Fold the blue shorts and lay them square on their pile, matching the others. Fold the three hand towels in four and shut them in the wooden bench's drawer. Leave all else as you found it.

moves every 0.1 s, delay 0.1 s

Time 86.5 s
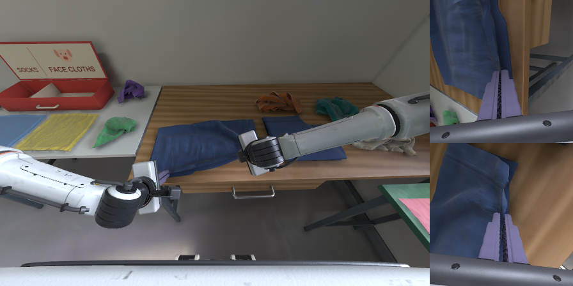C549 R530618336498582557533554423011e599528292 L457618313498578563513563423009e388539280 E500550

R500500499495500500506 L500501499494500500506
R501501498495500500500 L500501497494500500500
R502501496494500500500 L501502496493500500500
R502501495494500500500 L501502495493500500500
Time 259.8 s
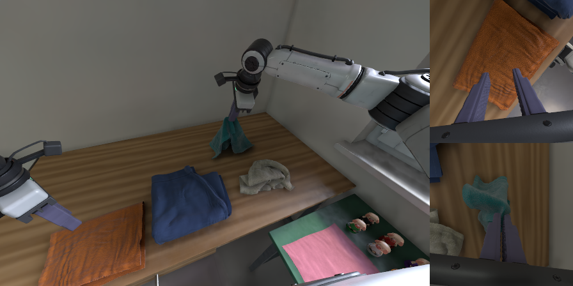C542 R519573375485589543495456590004e592524305 L407599284500600500588500452040e367528220 E488542

R498449499510496501500e506481494
R498450498509496500500e505483494
R499450497509496500500e504483494
R499450496509497500500e504483493
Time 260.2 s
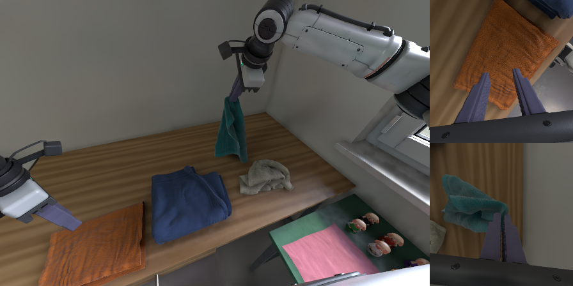C542 R518551374481582554490444582004e594516303 L407600284500600500588500452040e367528220 E488542

R499450495509497500500e503483493
R498450494509497500500e502483493
R498450493509497500500e501483493
R498450492509497500500e499483493
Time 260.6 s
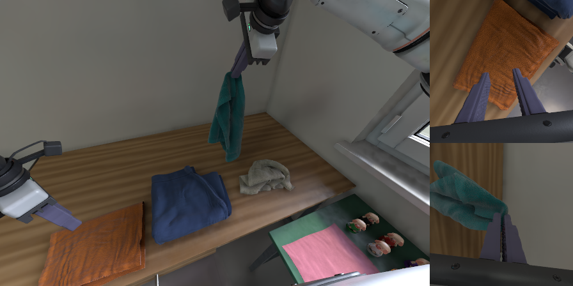C542 R518528372478574564487433573004e594509300 L407600284500600500588500452040e367528220 E488542

R498450493509497500500e499483493
R498450493510497500500
R498450493510497500500
R498452493509497500500
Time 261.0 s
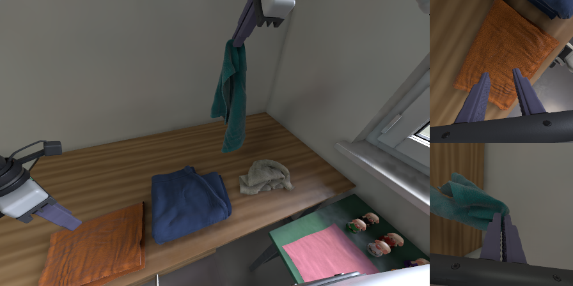C542 R517507369475565572483424563004e593501297 L407600284500600500588500452040e367528220 E488542

R498461494507497500500
R499473496505498500500
R500487499503499500500
R500496500
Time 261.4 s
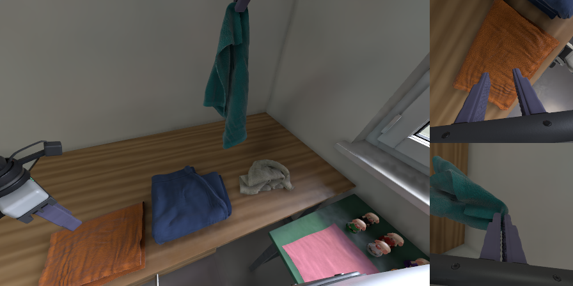C542 R517492366473558576481419555004e592497295 L407600284500600500588500452040e367528220 E488542

hold
hold
hold
R500500500501500500500
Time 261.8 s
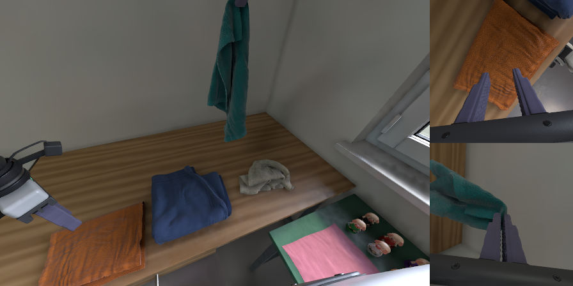C542 R517491366473558577481419555004e592497295 L407600284500600500588500452040e367528220 E488542

R501501500
hold
R500500500
hold
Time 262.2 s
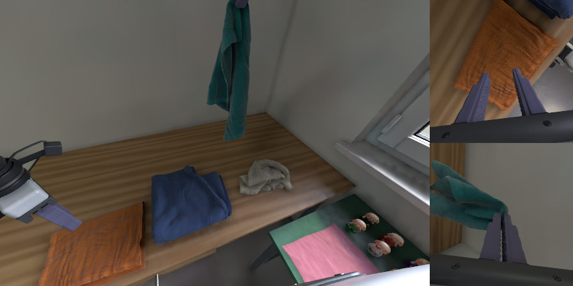C542 R517492366473558577481418555004e592498295 L407600284500600500588500452040e367528220 E488542

hold
hold
hold
hold
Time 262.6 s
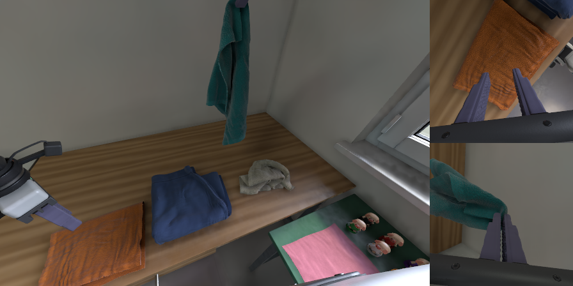C542 R517492366473558577481418555004e592498295 L407600284500600500588500452040e367528220 E488542

hold
hold
hold
hold
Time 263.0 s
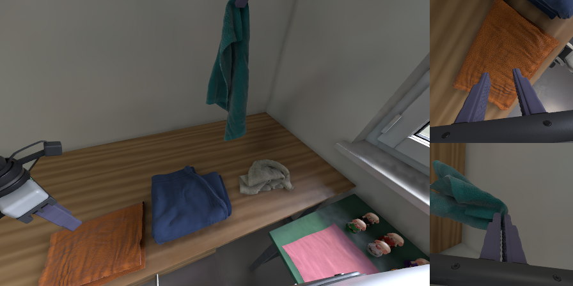C542 R517492366473558577481418555004e592498295 L407600284500600500588500452040e367528220 E488542

hold
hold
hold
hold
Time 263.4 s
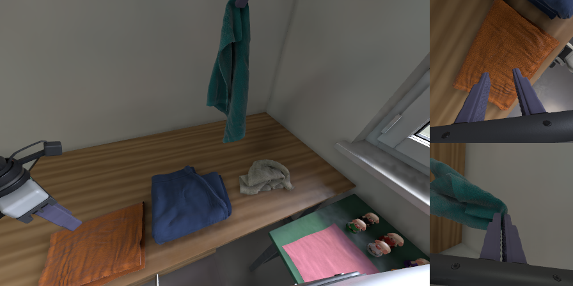C542 R517492366473558577481418555004e592498295 L407600284500600500588500452040e367528220 E488542

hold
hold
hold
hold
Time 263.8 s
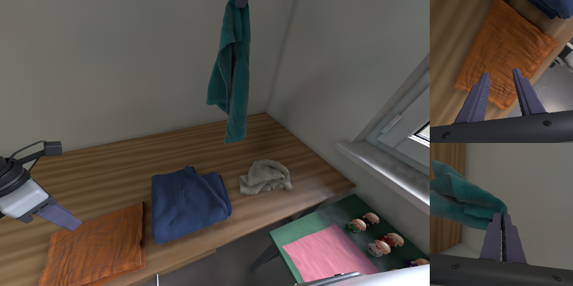C542 R517492366473558577481418555004e592498295 L407600284500600500588500452040e367528220 E488542

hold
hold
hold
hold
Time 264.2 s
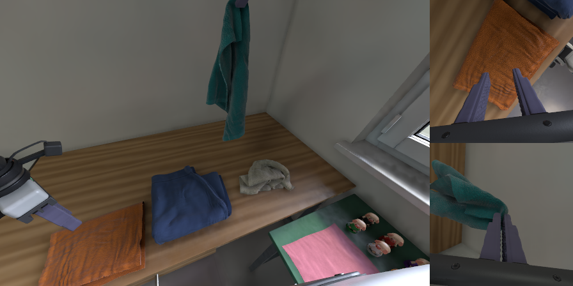C542 R517492366473558577481418555004e592498295 L407600284500600500588500452040e367528220 E488542

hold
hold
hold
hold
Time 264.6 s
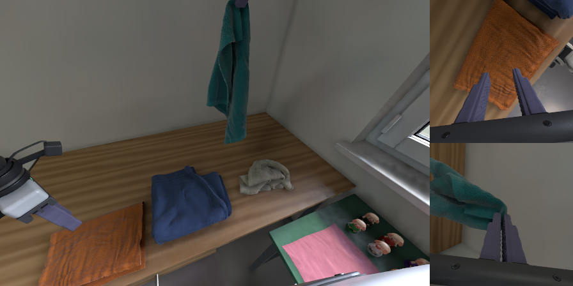C542 R517492366473558577481418555004e592498295 L407600284500600500588500452040e367528220 E488542

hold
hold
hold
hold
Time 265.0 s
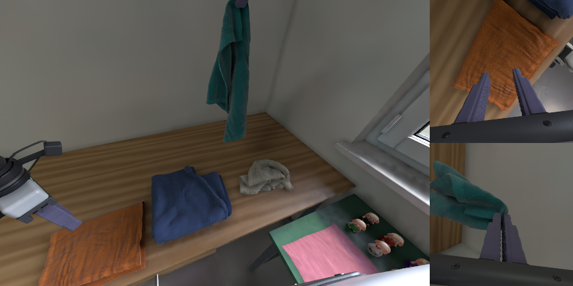C542 R517492366473558577481418555004e592498295 L407600284500600500588500452040e367528220 E488542

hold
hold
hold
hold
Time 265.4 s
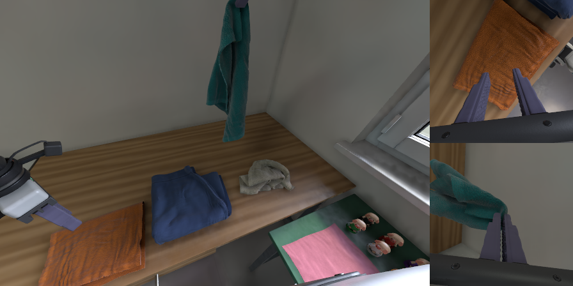C542 R517492366473558577481418555004e592498295 L407600284500600500588500452040e367528220 E488542

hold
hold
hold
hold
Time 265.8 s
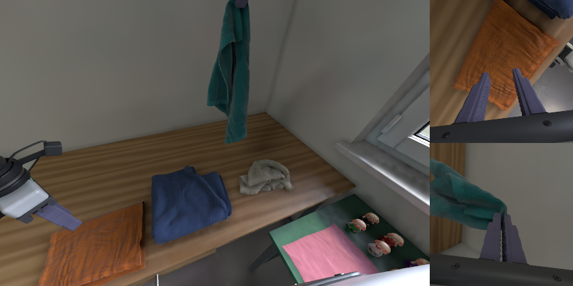C542 R517492366473558577481418555004e592498295 L407600284500600500588500452040e367528220 E488542

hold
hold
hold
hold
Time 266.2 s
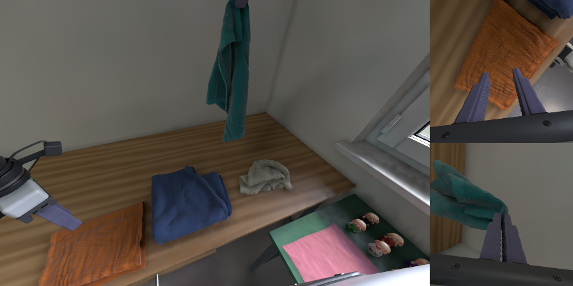C542 R517492366473558577481418555004e592498295 L407600284500600500588500452040e367528220 E488542

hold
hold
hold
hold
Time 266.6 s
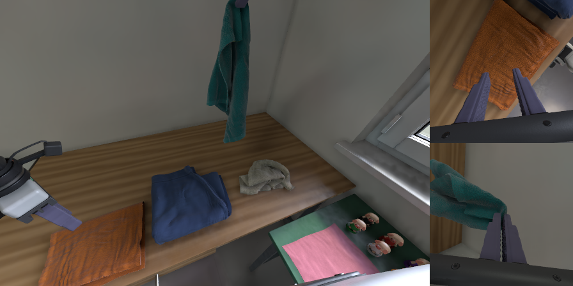C542 R517492366473558577481418555004e592498295 L407600284500600500588500452040e367528220 E488542

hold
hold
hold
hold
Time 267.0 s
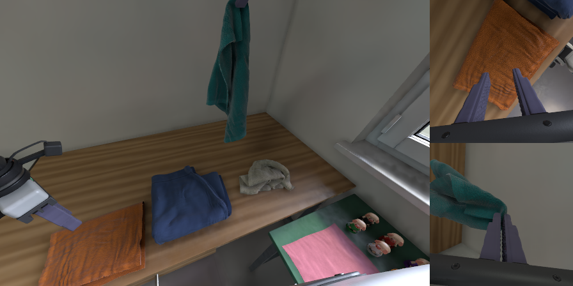C542 R517492366473558577481418555004e592498295 L407600284500600500588500452040e367528220 E488542

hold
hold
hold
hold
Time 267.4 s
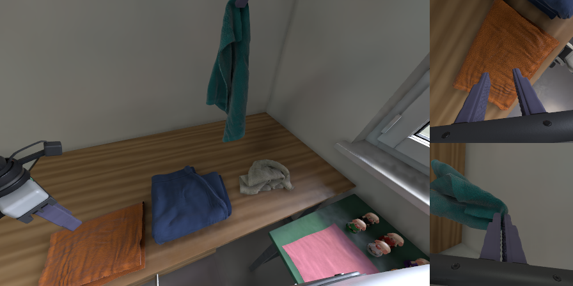C542 R517492366473558577481418555004e592498295 L407600284500600500588500452040e367528220 E488542

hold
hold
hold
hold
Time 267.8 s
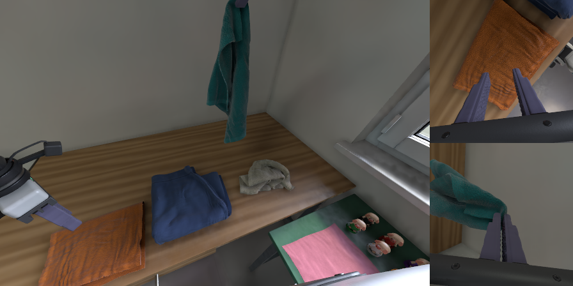C542 R517492366473558577481418555004e592498295 L407600284500600500588500452040e367528220 E488542

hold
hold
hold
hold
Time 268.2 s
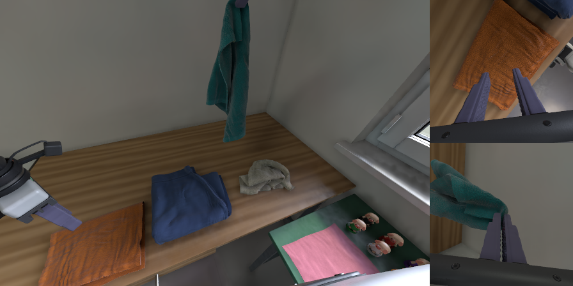C542 R517492366473558577481418555004e592498295 L407600284500600500588500452040e367528220 E488542

B500500498
B499500493
B498500486
B498500478
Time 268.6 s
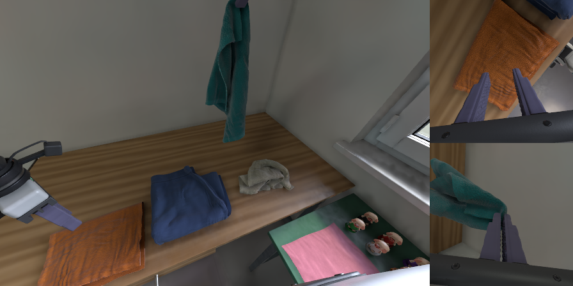C542 R517492366473558577481418555004e593498294 L407600284500600500588500452040e368528221 E488542

R501500500 B497500469
L501500501 B496500461
R502500500 B495500455
B494500448
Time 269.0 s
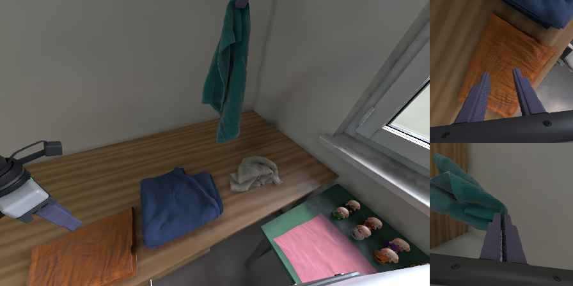C542 R517492366473558577481418555004e594498293 L407600284500600500588500452040e368528223 E488542

B493501442
B493501437
L500500500 B493500432
B492500427
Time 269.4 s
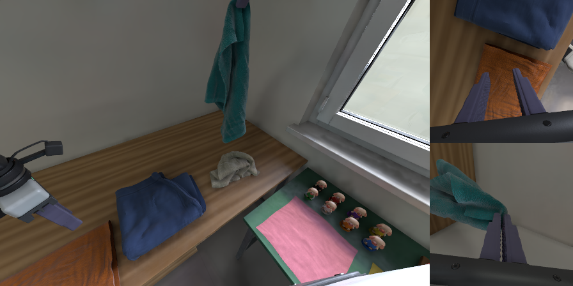C541 R517492366473558577481418554004e595498292 L407600284500600500588500452040e368528224 E488542

R502500500 B492501423
R501499499 B491501421
R500499499500501500500 L500500500 B491501419
B491500418
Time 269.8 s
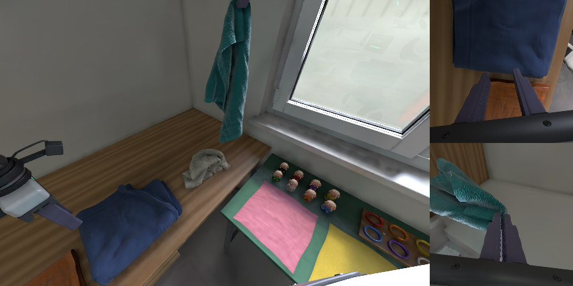C542 R517492366473558577481418554004e595498292 L407600284500600500588500452040e368528225 E488542

B491500418
B491501418
B491501419
B492501421
